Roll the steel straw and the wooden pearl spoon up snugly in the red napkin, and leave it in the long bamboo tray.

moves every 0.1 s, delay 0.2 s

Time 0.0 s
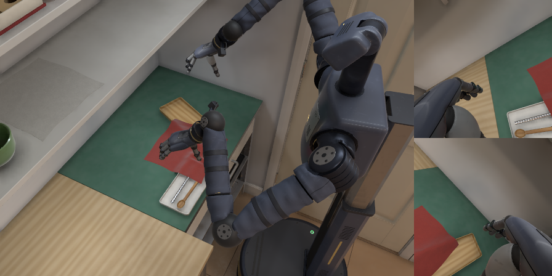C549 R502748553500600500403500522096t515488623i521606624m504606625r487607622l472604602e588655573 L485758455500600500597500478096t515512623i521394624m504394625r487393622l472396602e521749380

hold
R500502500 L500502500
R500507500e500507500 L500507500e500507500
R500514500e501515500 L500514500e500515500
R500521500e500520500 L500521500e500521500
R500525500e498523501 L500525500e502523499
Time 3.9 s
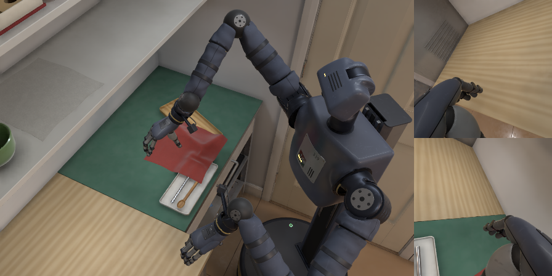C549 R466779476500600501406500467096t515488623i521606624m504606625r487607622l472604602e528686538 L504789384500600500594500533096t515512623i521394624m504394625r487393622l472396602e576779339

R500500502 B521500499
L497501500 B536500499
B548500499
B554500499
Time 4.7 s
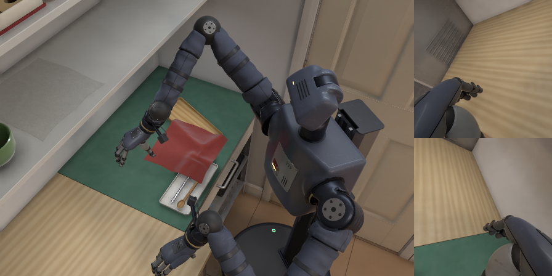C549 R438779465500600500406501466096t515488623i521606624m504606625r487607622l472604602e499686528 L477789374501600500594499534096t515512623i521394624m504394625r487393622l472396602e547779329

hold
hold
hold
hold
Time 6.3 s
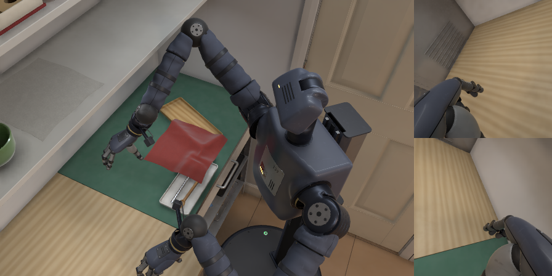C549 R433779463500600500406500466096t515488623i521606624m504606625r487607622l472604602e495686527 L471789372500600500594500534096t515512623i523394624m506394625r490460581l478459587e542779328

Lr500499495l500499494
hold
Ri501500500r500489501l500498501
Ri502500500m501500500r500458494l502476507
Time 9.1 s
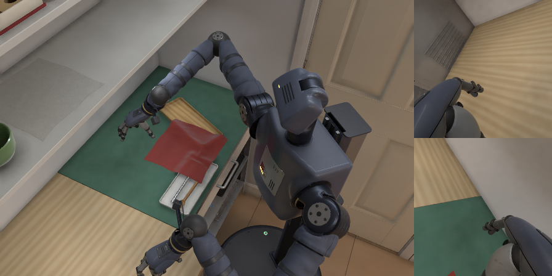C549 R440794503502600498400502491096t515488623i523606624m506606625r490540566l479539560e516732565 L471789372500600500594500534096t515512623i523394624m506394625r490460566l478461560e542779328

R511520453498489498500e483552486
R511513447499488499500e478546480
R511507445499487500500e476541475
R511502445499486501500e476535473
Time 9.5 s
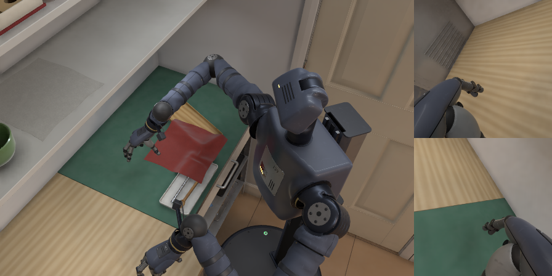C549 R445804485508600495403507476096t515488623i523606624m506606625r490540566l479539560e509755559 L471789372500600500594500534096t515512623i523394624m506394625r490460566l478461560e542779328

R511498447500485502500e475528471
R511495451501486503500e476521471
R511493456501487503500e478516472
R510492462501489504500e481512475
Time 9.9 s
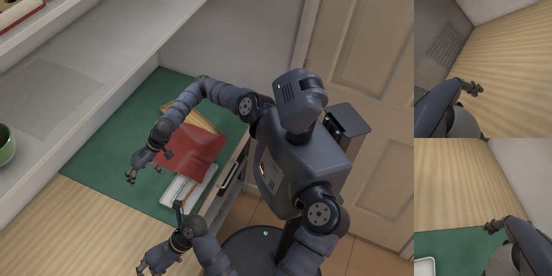C549 R450805461507600497410505456096t515488623i523606624m506606625r490540566l479539560e498768546 L471789372500600500594500534096t515512623i523394624m506394625r490460566l478461560e542779328

R509492469501491504500e484508479
R508492476501493503500e487505483
R506494483500494502500
R503497490500496501500
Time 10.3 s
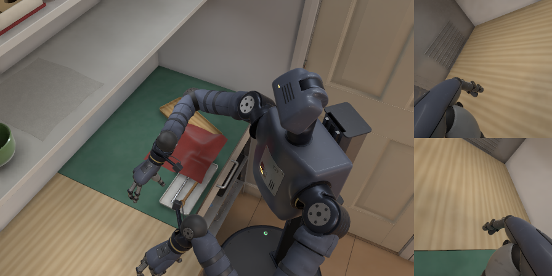C549 R454801445502600500418501443096t515488623i523606624m506606625r490540566l479539560e491772535 L471789372500600500594500534096t515512623i523394624m506394625r490460566l478461560e542779328

hold
hold
hold
R495502498500501500500t500505501i500492501m500495500 L494505504500503500500t500495501i500508501m500505500
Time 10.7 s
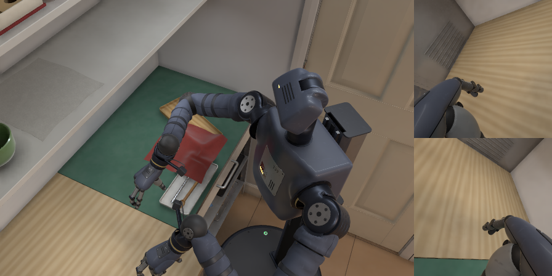C549 R455800442500600500421500439096t515488623i523606624m506606625r490540566l479539560e490773533 L471789372500600500594500534096t515512623i523394624m506394625r490460566l478461560e542779328

R488506495500502500500 L486512510500506500500
R477511492500504500500i501493501m500495500 L475521516500511500500t500496501i501507501m500505500
R469515489500506501500t500507500i501495500m500495500 L467528521500515500500t500493500i501505500m500505500
R464518487500506501500i500495500m500495500 L463531524500517500500i500505500m500505500
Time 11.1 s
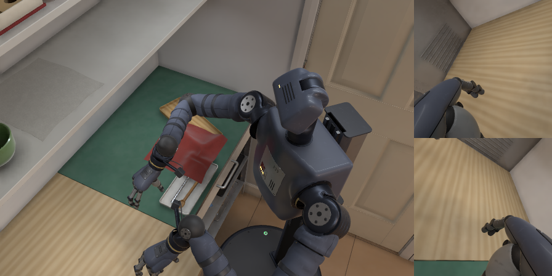C549 R452802440500600500420500441093t515492624i523598625m506602625r490540566l479539560e488774530 L467792375500600500596500527093t515508624i523402625m506398625r490460566l478461560e540781330

R462519485500506500500t500506500i500496500m500495500 L462532525500517501500t500495500i500504500m500505500
R463519486499507500500t500506500i500496500m500495500 L462532525500517501500t500494500i500504500m500505500
R466517488499506501500t500507500i500495500m500495500 L464530524500516501500t500494500i500505500m500505500
R475512491500504501500t500506500m500495500 L472522518501512501500t500494500m500505500
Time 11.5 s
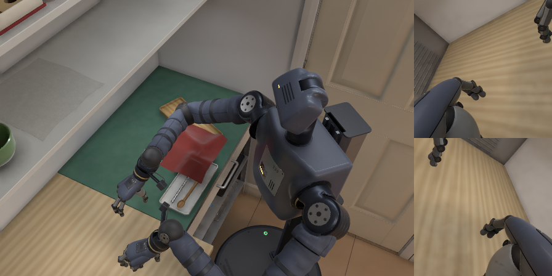C549 R436810434501600500414501448080t515499624i524592626m506596625r490540566l479539560e485779519 L451806385501600500600499502081t515501624i524408626m506404625r490460566l478461560e534782339

R484507494500503501500t500506500i500496500m500495500 L483514512501508501500t500494500i500504500m500505500
R493503497t500506500i500495500m500495500 L492507506t500495500i500505500m500505500
Rt500505500m500495500 L498502502500501501500t500495500m500505500
Rt500505500i500495500m500495500 Lt500495500i500505500m500505500
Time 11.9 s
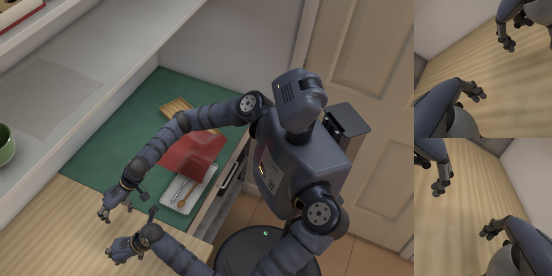C549 R426815431500600500411500454066t515507624i524587625m506590625r490540566l479539560e483780513 L440815392501600500599499486067t515494624i524413625m506410625r490460566l478461560e529782345

Rt500505500i500495500m500495500 Lt500495500i500505500m501505500
Ri500495500m500495500 Lt500496500i500505500m501505500
Rt500504500i500495500m500495500 Lt500496500i500505500m500505500
Rt500504500i500495500m500495500 Lt500496500i500505500m500505500
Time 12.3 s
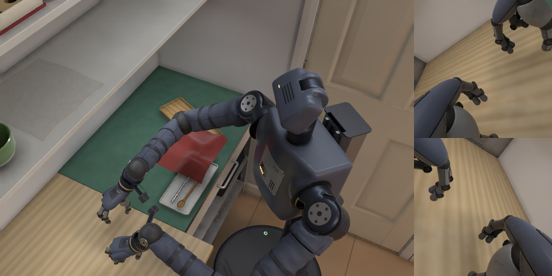C549 R426815431500600500411500454054t515513624i524581625m506583625r490540566l479539560e483780514 L440815392500600500599500486055t515488624i524419625m506417625r490460566l478461560e529782345

Ri500495500m500495500 Lt500496500i500505500m500505500
Rt500503500i500495500m500495500 Lt500496500i500505500m500505500
Rt500503500i500495500m500495500 Lt500496500i500505500m500505500
Rt500504500i500495500m500495500 Lt500496500i500505500m500505500
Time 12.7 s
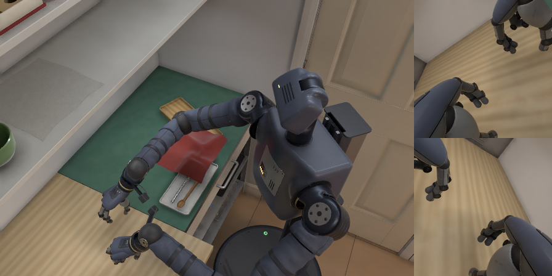C549 R426815431500600500411500454044t515517624i524574626m506577625r490540566l479539560e483780514 L440815392500600500599500486044t515483624i524426626m506423625r490460566l478461560e529782345

Rt500504500i500494500m500495500 Lt500496500i500506500m500505500
Rt500504500i500494500m500495500 Lt500496500i500506500m500505500
Rt500504500i500494500m501495500 Lt500496500i500506500m500505500
Rt500504500i500494500m501495500 Lt500496500i500506500m500505500
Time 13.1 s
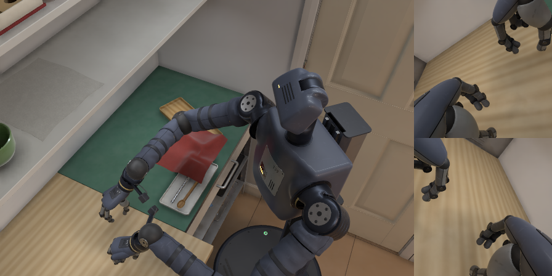C549 R426815431500600500411500454033t515521624i524568626m506571625r490540566l479539560e483780514 L440815392500600500599500486033t515479624i524432626m506429625r490460566l478461560e529782345

Rt500504500i500494500m500495500 Lt500496500i500506500m500505500
Rt500504500i500494500m500495500 Lt500496500i500506500m500505500
Rt500504500i500495500m500495500 Lt500496500i500505500m500505500
Rt500504500m500495500 Lt500495500m500505500
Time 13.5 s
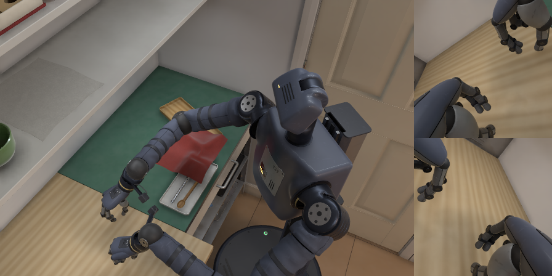C549 R426815431500600500411500454021t515526624i524560626m506565625r490540566l479539560e483780514 L440815392500600500599500486022t515474624i524440626m506435625r490460566l478461560e529782345

Rt500504500m500495500 Lt500495500m500505500
Rt500504500m500496500 Lt500495500m500504500
Rt500505500m500497500 Lt499495500
Rt499505500 Lt499495500
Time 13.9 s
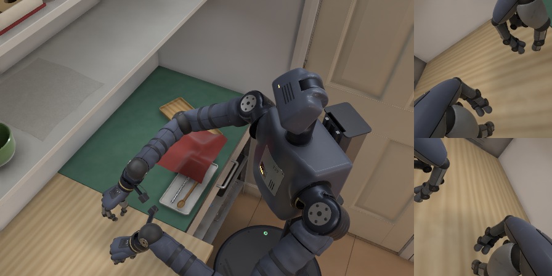C549 R426815431500600500411500454012t516531624i524556626m506558625r490540566l479539560e483780514 L440815392500600500599500486011t516468624i524444626m506442625r490460566l478461560e529782345

Rt499505500 Lt500496499i500502499m500503499r500500499l500500499
Rt500504499i500498499m500498499r500500499l500500499 Lt500498500i500500499m500501500 B500500496
Rt500502500i500500499m500500499r500500499l500499500 B500500487
R500500500m500501500r500499500 Li500499500m500499500 B500500475
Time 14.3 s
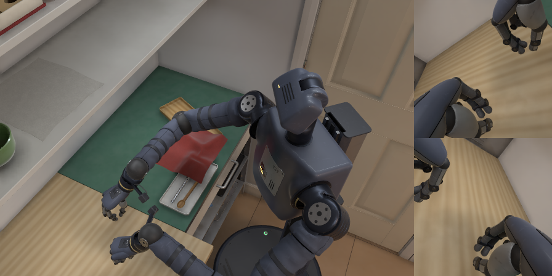C549 R426815431500600500411500454005t515536624i524556626m506556625r490540566l479539560e483780514 L440815392500600500599500486003t515463624i524445625m506445625r490460566l478461560e529782345

R500500502i500501501m500501501r500500501 Li500499501m500499500r500500501 B500500464
L500500502 B500500454
L500500502500501500500 B500500445
R500500501 B500500438
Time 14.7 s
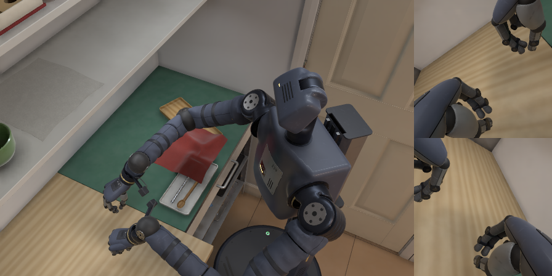C549 R426815444500600500408500461004t515538624i524556625m506557625r490540566l479539560e491780524 L436815405500600500597500477004t515463624i524443625m506444625r490460566l478461559e520782351

R500500501500501500500 B500500432
Rr500500499 L500499501 B500500428
B500500424
B500500423
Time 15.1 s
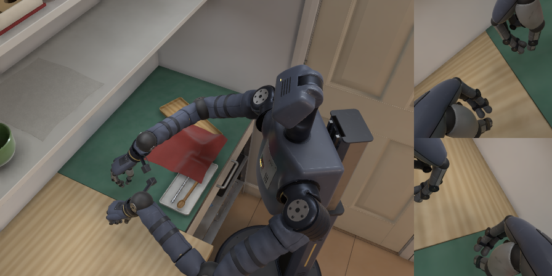C549 R429815475500600500402500481004t515538624i524556626m506556626r490540567l479539560e510780541 L431815435500600500591500458005t515463624i524443626m506444625r490460566l478461559e502782366

B500500423
B500500425
B500500428
B500500434
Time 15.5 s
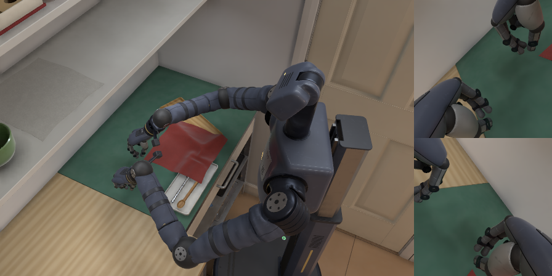C549 R441815511500600500400500505004t515538624i524556626m506556626r490540566l479538560e536780556 L434815471500600500578500438005t515463624i524443626m506444625r490460566l478461559e487782388

B500500441
B500500448
B500500457
L499500498 B500500467
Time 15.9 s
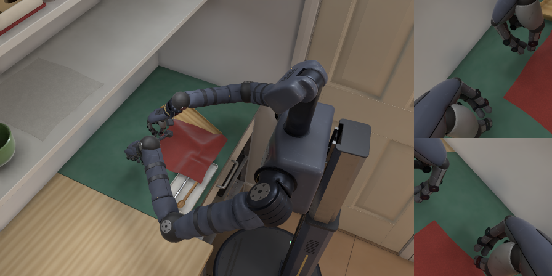C549 R458815537500600500403500524004t515538624i524556626m506556626r490540566l479538560e558780563 L443815500500600500565500424005t515463624i524443626m506444625r490460566l478461559e479782407

B500500478
R499500498 B500500489
R498500498500499500500
L499500499
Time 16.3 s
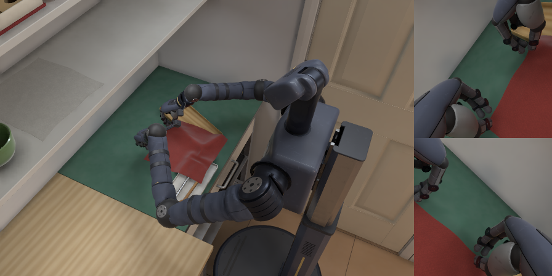C549 R467815549500600500406500533004t515538624i524556626m506556626r490540566l479538560e567780564 L449815512500600500557500418005t515463624i524443626m506444625r490460566l478461559e476782414

R500499499 L500500499
hold
hold
hold
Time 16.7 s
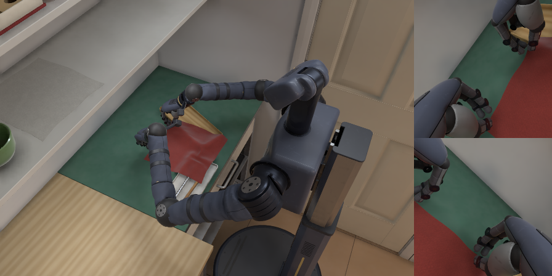C549 R467815548500600500405500532004t515538624i524556626m506556626r490540566l479538560e566780564 L449815512500600500557500418005t515463624i524443626m506444625r490460566l478461559e476782414

R500508499 L501508499
R501517499 L501517499
R502521499 L501521499
R501520500 L501520500
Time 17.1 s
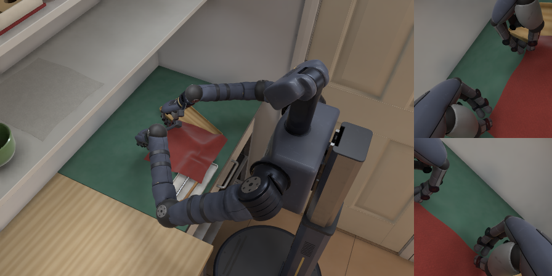C549 R467819548500600500405500532004t515538624i524556626m506556626r490540566l479538560e567781563 L449819511500600500557500418005t515463624i524443626m506444625r490460566l478461559e477784413

R501517500 L501516500
R500513499 L501512499
L500506500
R500502500
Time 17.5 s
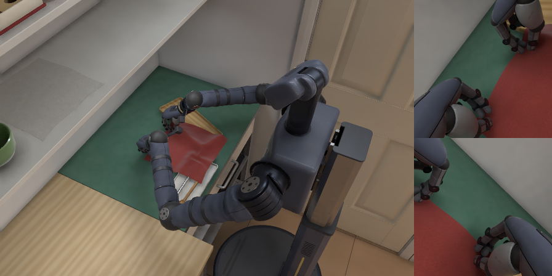C549 R467826548500600500405500532004t515538624i524556626m506556626r490540566l479538560e568784562 L449826511500600500557500418005t515463624i524443626m506444625r490460566l478461559e479787413

hold
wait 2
R500502500 L500502499
R500504500 L500503500
hold
